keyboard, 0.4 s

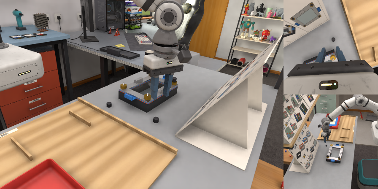R 73 273 522, 0 100 1, -86 0 -50, 34. Base. Camera 369, 3 47 88, 100 -6 0

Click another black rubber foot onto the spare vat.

> a5 f44 s12
